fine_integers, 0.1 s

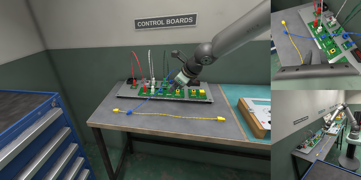R 392 -421 109, 48 -35 -81, -41 -90 14, 26. Base. Camera 384 162 438, 27 -83 -49, -96 -25 -10
39161,-42132,10911,27101,-5312,8188,2579,0,0,0

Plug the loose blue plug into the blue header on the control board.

41707,-39054,11110,26212,-6592,7442,2579,-10,4,-1
